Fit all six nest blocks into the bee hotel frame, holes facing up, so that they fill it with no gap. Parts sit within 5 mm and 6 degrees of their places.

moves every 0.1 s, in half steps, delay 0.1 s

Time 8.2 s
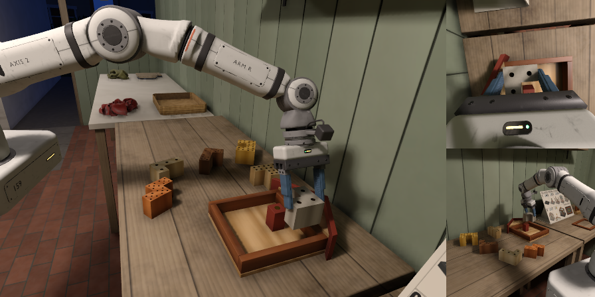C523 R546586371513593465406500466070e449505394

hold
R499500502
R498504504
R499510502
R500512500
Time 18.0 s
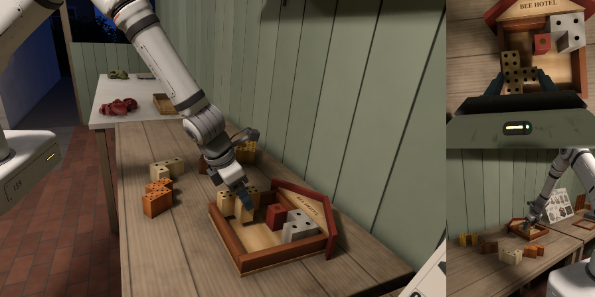C523 R515599393542589516533501406070e432474390

R500510500
R500504500
hold
hold
R498500499500500500510
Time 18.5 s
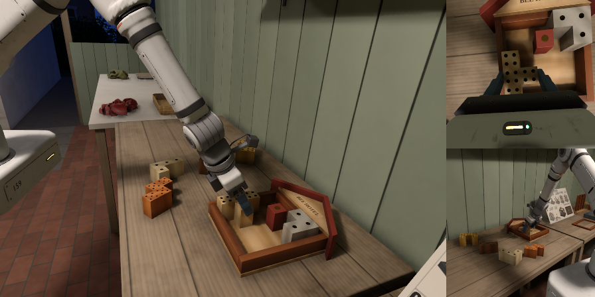C523 R515602393543589516534501406070e434476390

R498500499500500500507
R500500500
hold
R500486500
R500462500
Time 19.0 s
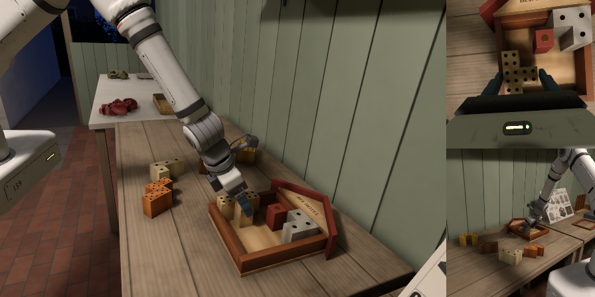C523 R515602393542589516534501406077e434476390

R495450520500504500500
R487456558500510500500
R484470583499514502478
R484484587499516502500
R486494579500514500500
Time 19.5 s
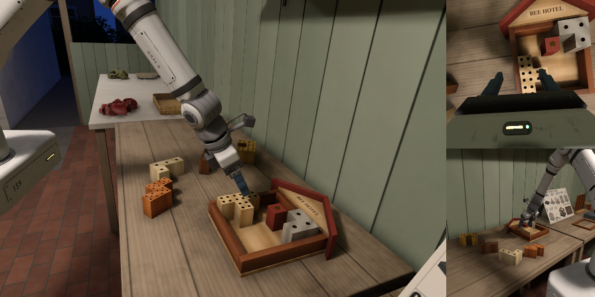C523 R513592404543589513528501404077e428469397

R488496569500512500500
R490496561500512500500
R490498555500510500500
R490500557499510502500
R488500560501512503500
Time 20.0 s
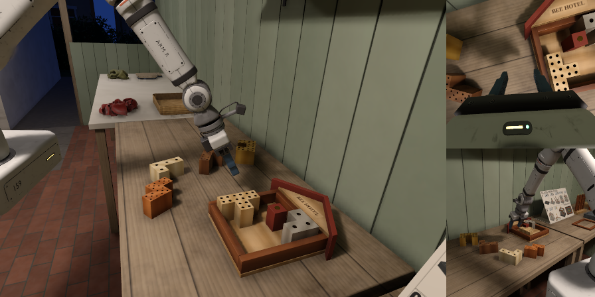C523 R510591421544589508517500402055e425467409

R488498569502512501500
R485498581500514500500
R482500593499518502500
R482500602499518502500
R481500604500518500500
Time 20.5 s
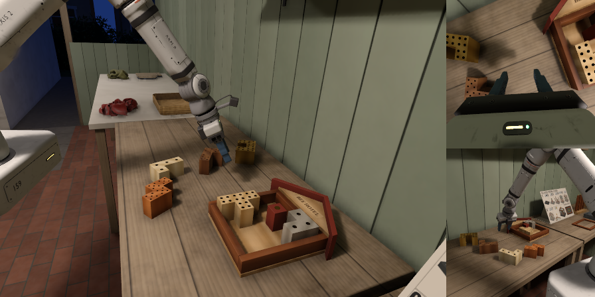C523 R506591443543590502504500400055e423468422

R481502605502518501500
R481510599502518501500
R484518589499516502500
R488526569499512502500
R492532542502508501500
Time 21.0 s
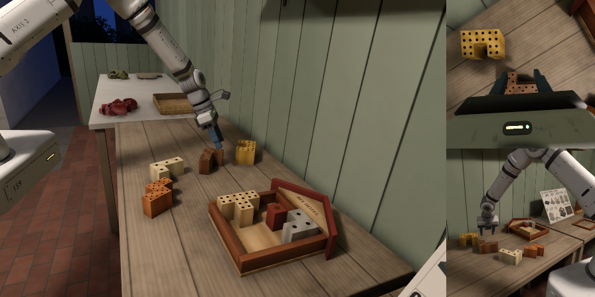C523 R502593471542591495488500401055e421475439

R495526520
hold
R499502502
hold
hold
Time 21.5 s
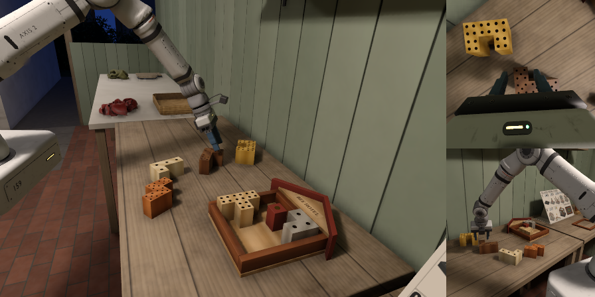C523 R501598477542591494484500401055e421479443

R500516500
R500532500
R500534500
R500524500
R498512499
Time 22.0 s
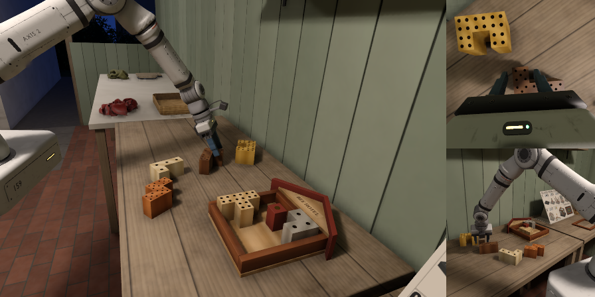C523 R501604477541591494484500401055e423483445

hold
hold
R500500500500500500469
hold
hold
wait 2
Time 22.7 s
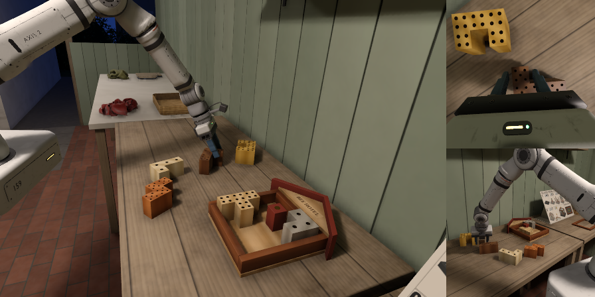C523 R501605477542591494484500401046e424484445

hold
hold
hold
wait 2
R500476496500498500500
R501450487500494500500
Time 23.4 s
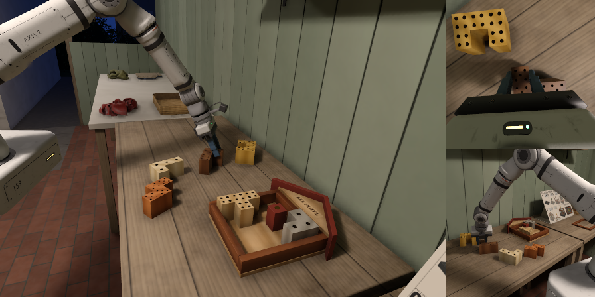C523 R501605477541591494485500401034e424484445

R504432467500478500500
R505432445500464500500
R507446435500460500500
R507464437500462500500
R504478447500466500500
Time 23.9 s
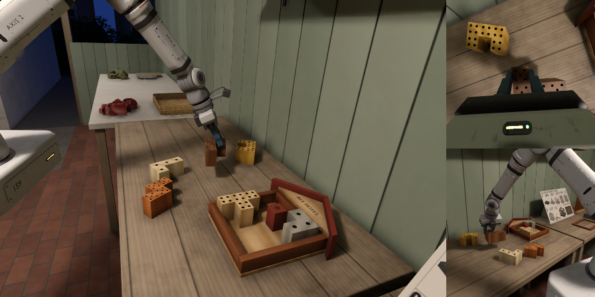C523 R502590465542591505511501401034e420471433

R504484453498470499500
R504488458498474499500
R504492462497476501500
R503492464499476502500
R501492463500476500500
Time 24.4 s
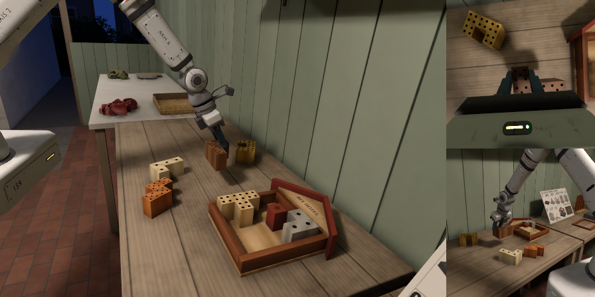C523 R503586453539591515536500407034e420466422

R501492459500476500500
R503494455500474500500
R505494450500470500500
R505494441498464499500
R504492427498456499500
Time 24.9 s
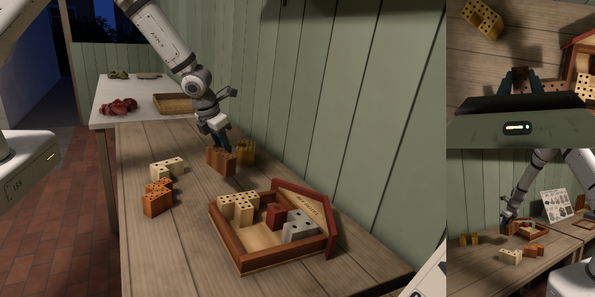C523 R504585440534591525558500418034e421464413

R507494413500450500500
R509496403500448500500
R508498400500446500500
R509498399498446499500
R511498398498446499500
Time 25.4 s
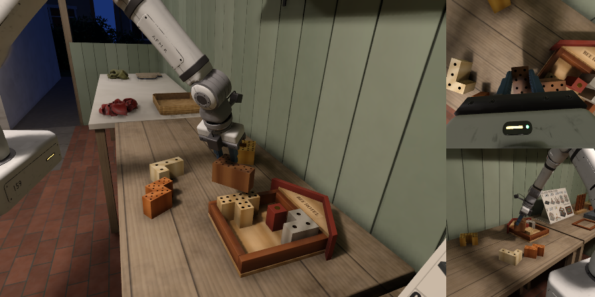C523 R506584416519590538589500454034e426466397

R511500398498448499500
R513500398500448500500
R515500399500448500500
R517502400498450499500
R516502406498454499500
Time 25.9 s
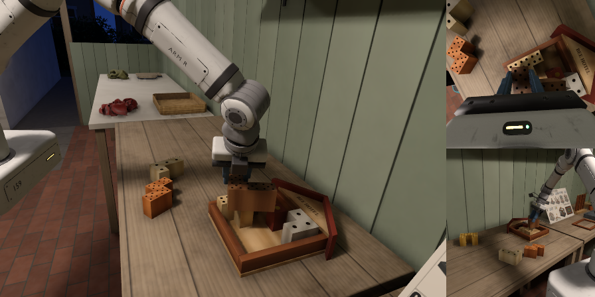C523 R510584387499591542600500502034e434478381

R514504416500458500500
R512508435500468500500
R509510456498480499500
R504506477498490499500
hold
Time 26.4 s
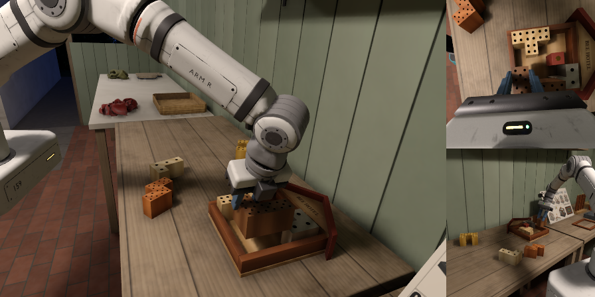C523 R513586370486591540595500532034e440492371

hold
hold
R500508500
R500516500
R502520501501498498500
R502516501
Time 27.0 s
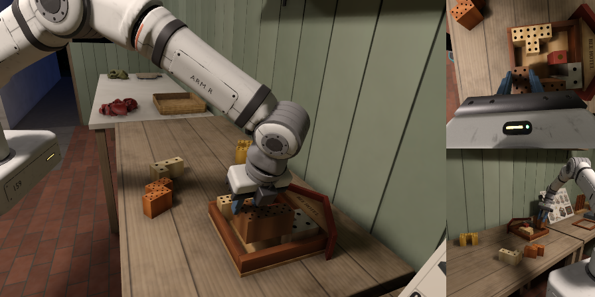C523 R513588369486591540595500533034e441494370

R501516503500500500500
R501518503
R501518503
R500518500
R499522497
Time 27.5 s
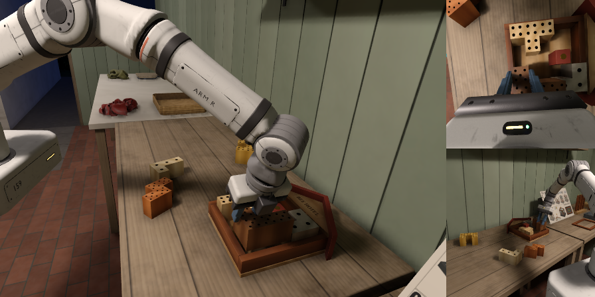C523 R514594370486591540594500533034e443497370

R498528495
R499530497
R500528500
R500520500
R498512499
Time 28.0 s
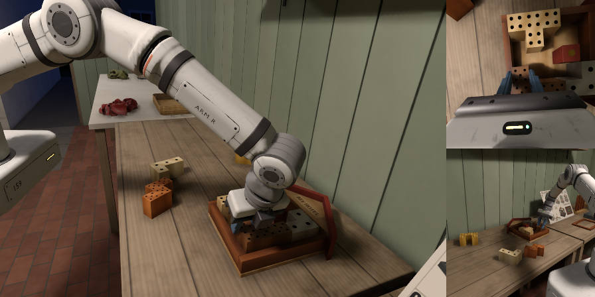C523 R514601369486591540594500533034e444501370

hold
hold
hold
R500500500500500500510
R500500500500500500508
hold
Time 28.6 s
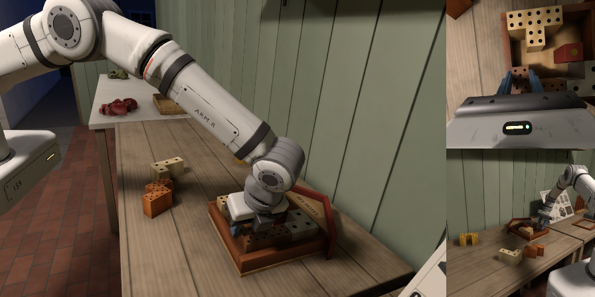C523 R513602369486591540594500533034e445502369

hold
R500496500
R499474502
R494452504500502500500
R474446519500514500500
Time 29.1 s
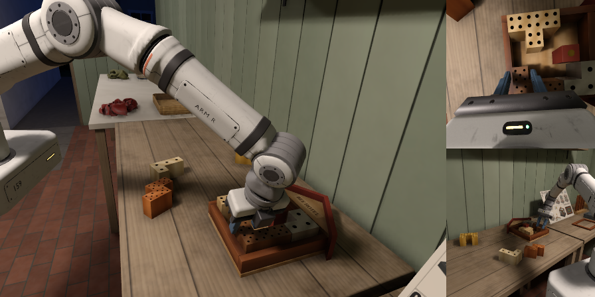C523 R514599369486591540594500533042e444501370

R453454536500526500540
R439472547500532500540
R433490551498534499540
R433498551498536499540
R433498551500536500539
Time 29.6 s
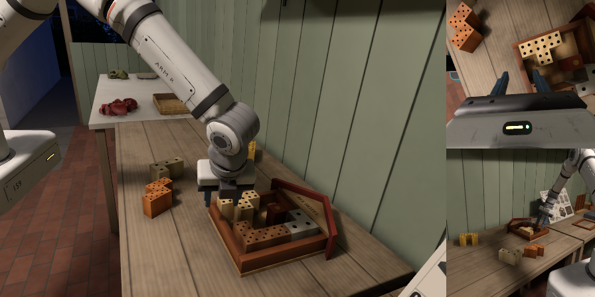C523 R499591380498591541600499507056e434479374

R434500549499536502500
R434500549499536502500
R435500552499534502500
R433500551499534502500
R434500549500536500500
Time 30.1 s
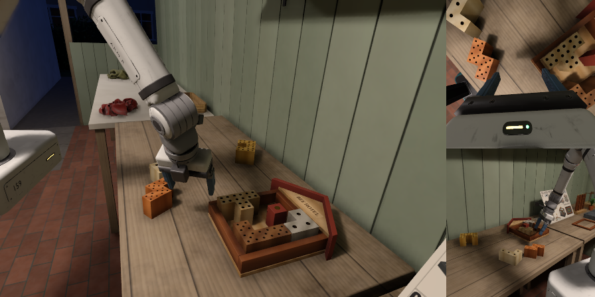C523 R481591394511592539596500473091e422464382

R436500550500536500500
R435506552499534502500
R436512550499534502500
R446518541500530500500
R460522530500522500500
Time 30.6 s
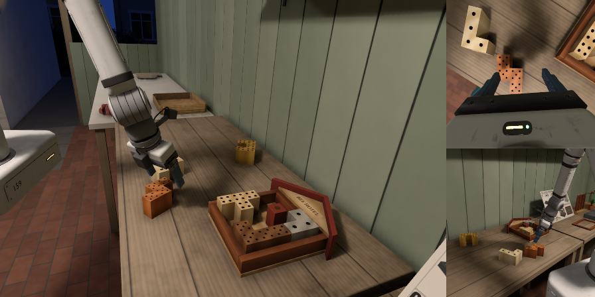C523 R465592406522592533584500445091e412455391

R474526519499514502500
R487524509
R496514505500502500500
R499504502
R500500500
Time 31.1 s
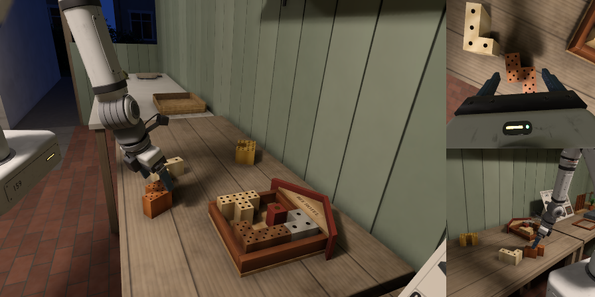C523 R459598411525592529576500436091e414456395

hold
hold
hold
R500516500
R501534498
R501536498
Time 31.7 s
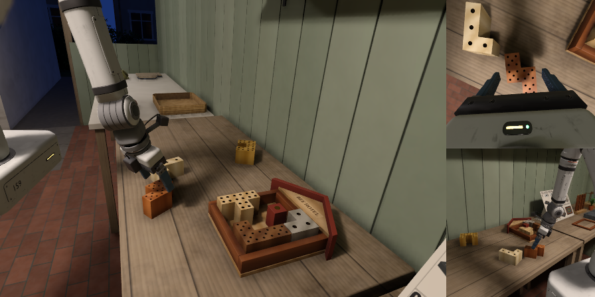C523 R459599411525592529577500436091e415457395

R500524500
R498512499
hold
hold
R500498500500500500470
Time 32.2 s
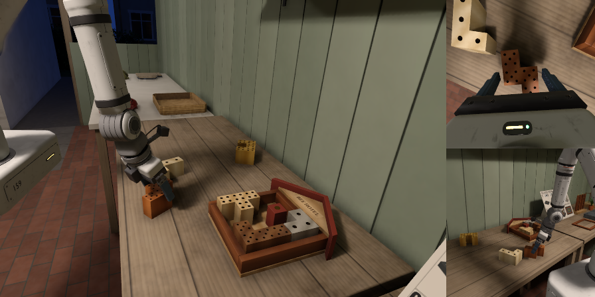C523 R459605411525592530577500436091e420461394

hold
hold
hold
hold
hold
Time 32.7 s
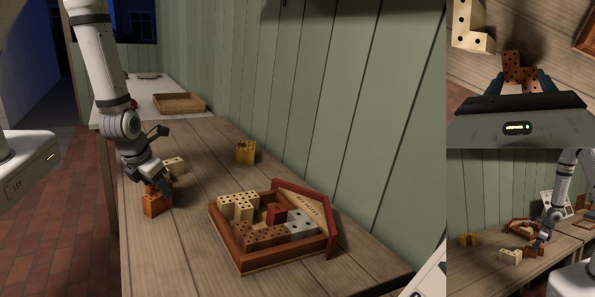C523 R459605411525592530577500436071e420461395

hold
hold
R500478500
R503458497500498500500
R511446494500492500500
R523442488502488501500
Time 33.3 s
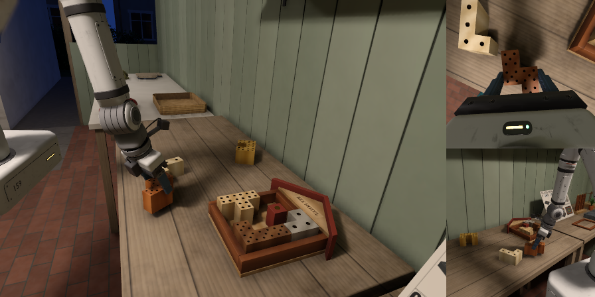C523 R459599410525592530577500437071e416458394

R538446480502482501500
R547452473500474500500
R562460465500466500500
R576468458500460500500
R581478453500456500500
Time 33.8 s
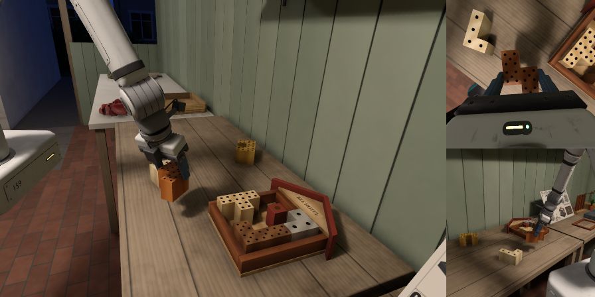C523 R473586403517592536590500457071e411454390

R581484453499454497500
R582490454499454497500
R583496452500456500500
R585500453500456500500
R582500454501456498500
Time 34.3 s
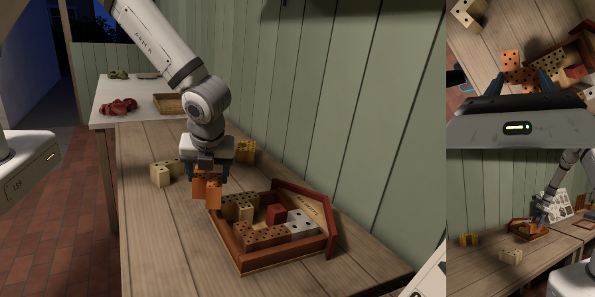C523 R495584390500592539600501499071e425467383

R576502458501460498500
R570504462501464498500
R555508470499472497500
R536510479499480497500
R518504490
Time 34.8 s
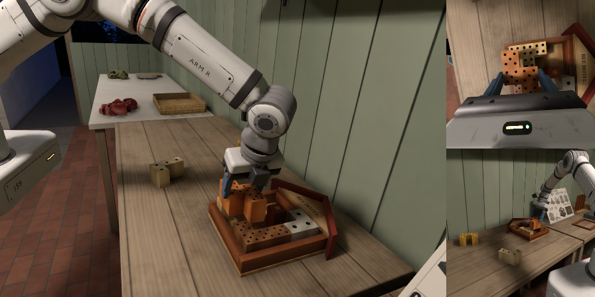C523 R513585380487592537595500532071e439487377

R505500498500498500500
hold
hold
R500506500
R500516500
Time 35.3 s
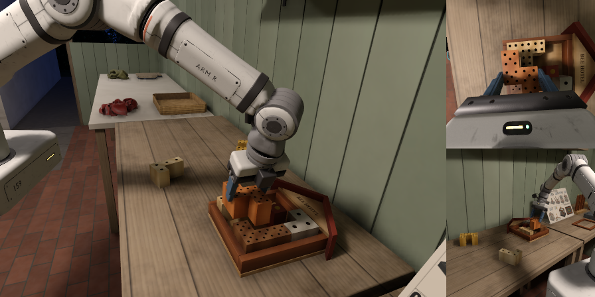C523 R515586380487592537594500534071e441491377

R500520500
R500516500
R500516500
R500518500
R500518500
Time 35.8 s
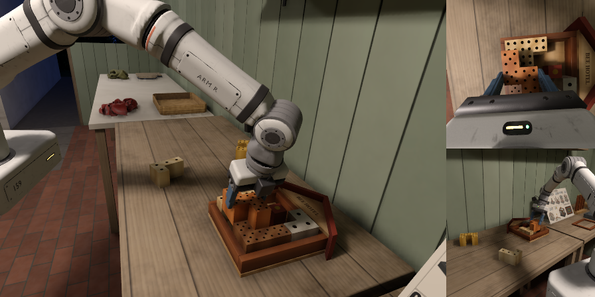C523 R515591380487592537594500534071e443493377

R500518500
R498522499
R498528499
R498530499
R500526500
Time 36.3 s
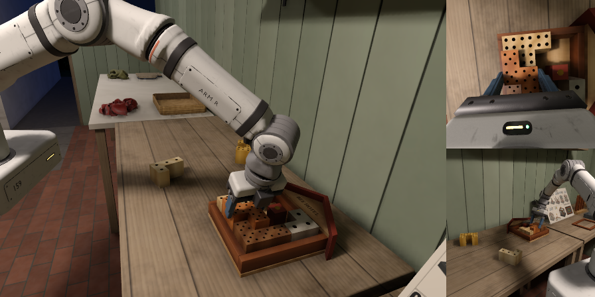C523 R515598380486592537594500534071e444497376

R500518500
R498512499
hold
R500500500
hold
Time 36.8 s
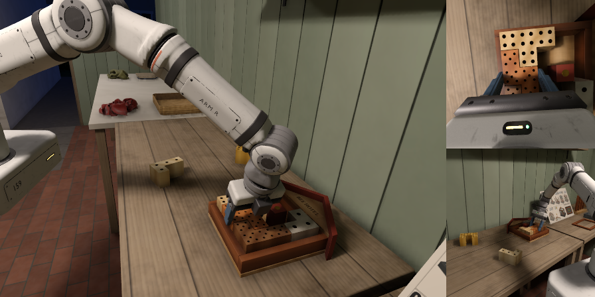C523 R515602380487592537594500534071e445499376

hold
R500500500501500498510
R500500500501500498507
hold
hold
R498496499
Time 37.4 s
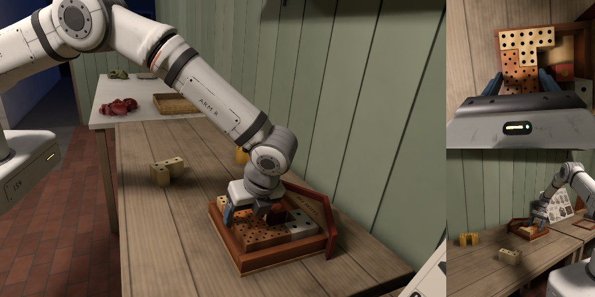C523 R515602380487592537594499534077e445499376

R498474499
R494452504
R469456530500496500500
R442472559500492500477
R427486574499490502500
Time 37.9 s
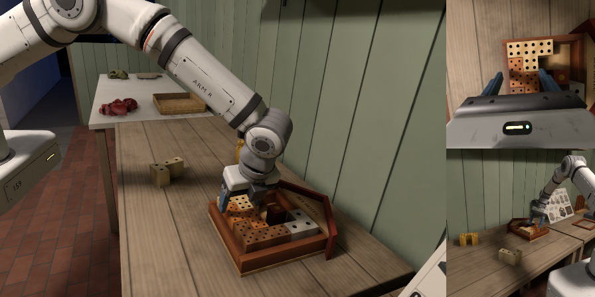C523 R510595384487592537593499536078e442492378

R421494576499490502500
R421498576502488501500
R423498577502488501500
R423498577502488501500
R421498576502490501500
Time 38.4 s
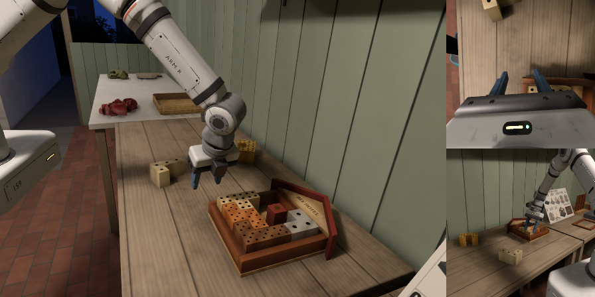C523 R489593405483592535589499545055e434476389

R421498576500490500500
R421498576499488502500
R423500577501488503500
R424502575502490501500
R429508569502490501500
